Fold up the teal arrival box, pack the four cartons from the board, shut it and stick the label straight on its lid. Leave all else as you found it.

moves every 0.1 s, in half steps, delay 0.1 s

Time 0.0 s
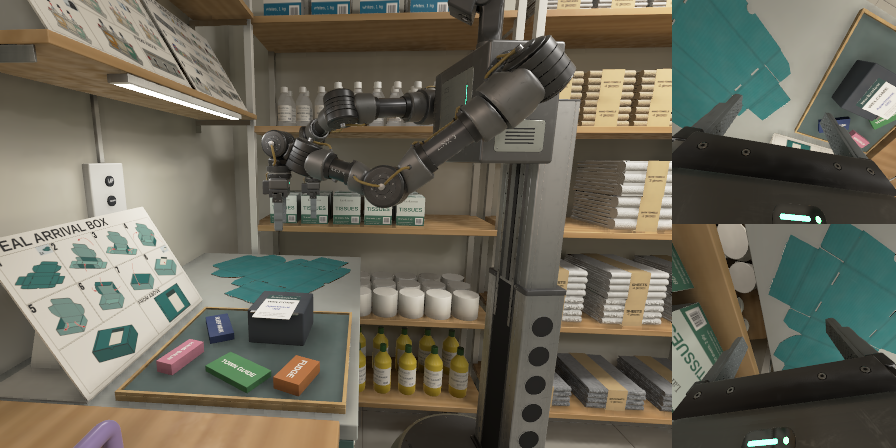C510 R478554585500600500506500400110e503462534 L462546488500600500506500400110e530516461

hold
B500500504
B500500515
B500500531
R500498494 L500500494 B500500546
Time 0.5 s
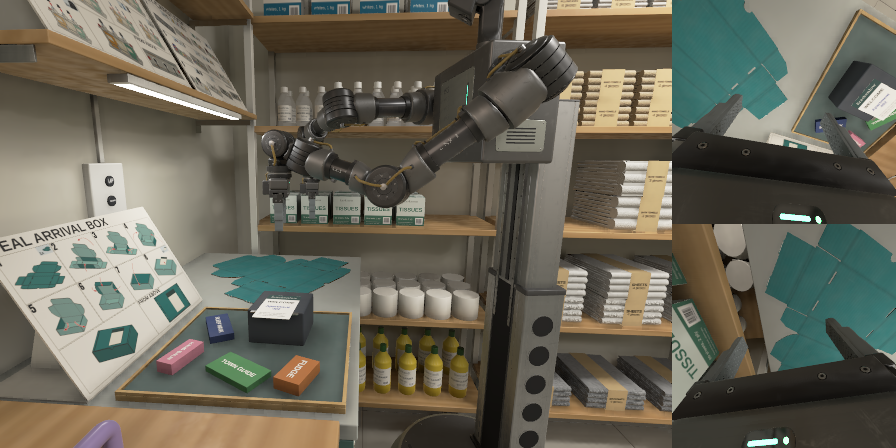C510 R476554581500600500509500400110e502462533 L462546484500600500509500400110e531516460

R499498492 B500500557
L501500493 B500500565
R500500497 L503500497 B500500571
B500500573
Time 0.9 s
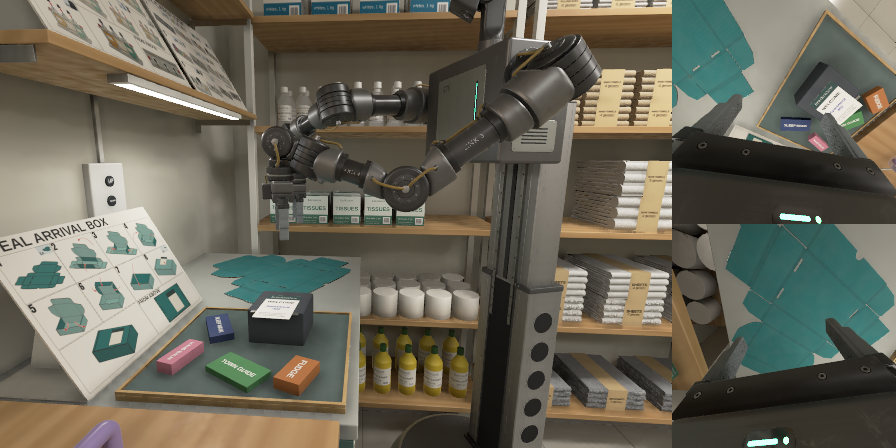C510 R464554555500600500526500403110e499462514 L468546457500600500526500403110e539516447

B500500571
B500500567
B500500558
B500500545
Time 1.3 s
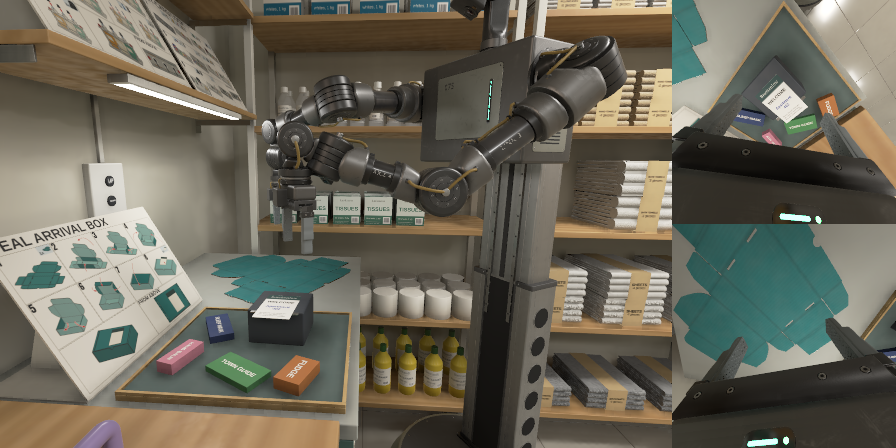C510 R457554523500600500545500411110e499462490 L480546428500600500545500411110e552516432

B500500532
R500500506 L498498506 B500500517
R499500507
L498498506
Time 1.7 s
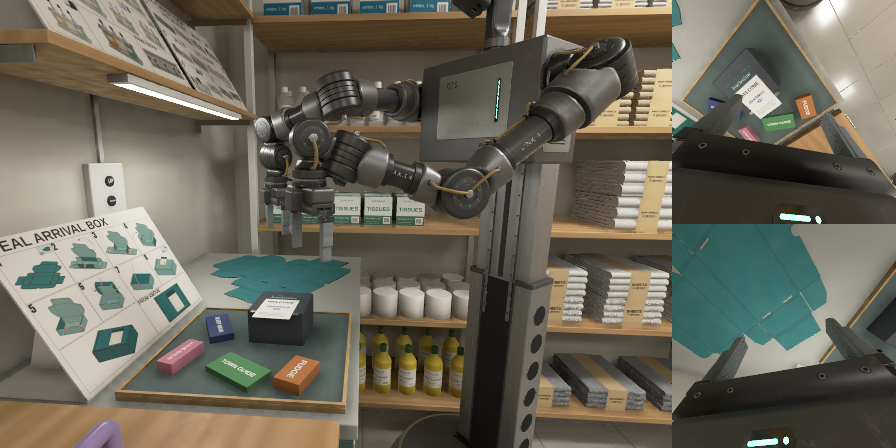C510 R456554510500600500552500415110e501462478 L487546417500600500552500415110e560516426

hold
hold
hold
hold
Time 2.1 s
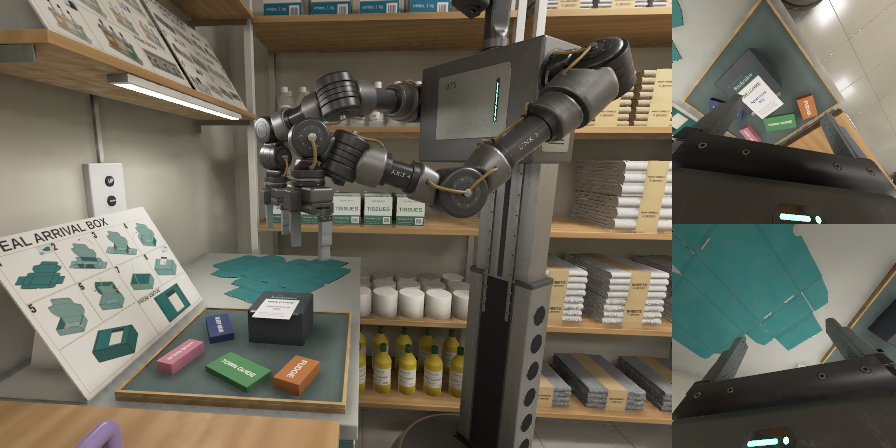C510 R455554511500600500552500415110e500462479 L486546418500600500552500415110e559516427

L497496500499500502500
L490488499496498505500
L481476497493496512500
L474462497490492518500
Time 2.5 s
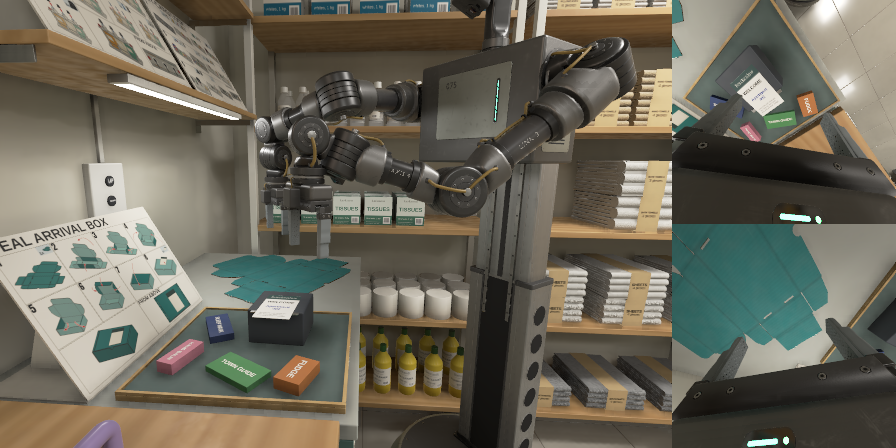C510 R455554511500600500552500415110e500462479 L485544418498600498553500415110e559516427

L466446497487490525500
L456432500483490533500
L448418506482494540500e494492492
L441402511479504547500e495492491
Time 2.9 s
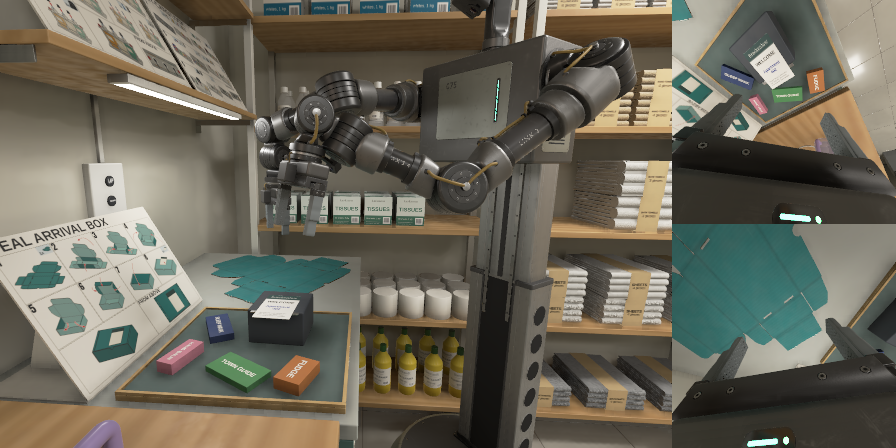C510 R455554511500600500552500415110e500462479 L477532418478597487558502419110e558514424

L439398517471524554500
L445414522460550550500
L458444525449570538500
L471470525444578526500
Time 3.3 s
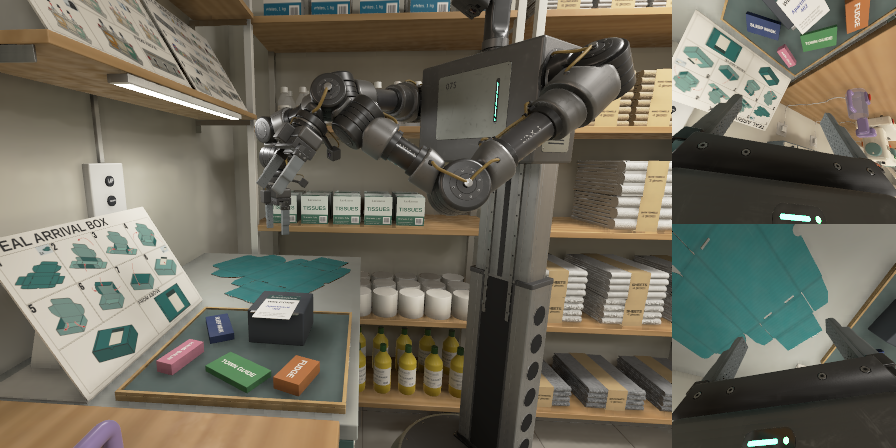C510 R455554511500600500552500415110e500462479 L465513422442578476536499407110e559514421

L481486526441576518500
L489494532436576517500e532528477
L493494546429582519500e537530474
L499490567421590525500e535524467
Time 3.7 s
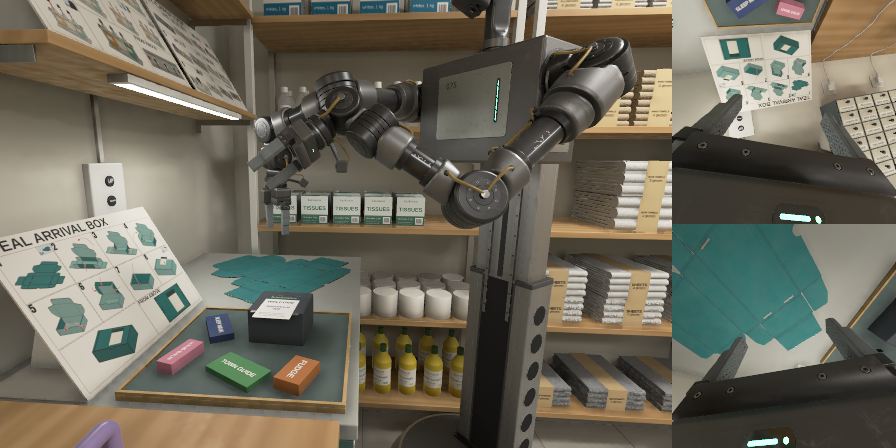C510 R455554511500600500552500415110e500462479 L461510428420559485485457411110e565519416

L502484591427590530500e526506451
L508488603454582527500e506476434
L513500597485570511500e483442423
L521520575506552487500e468418423
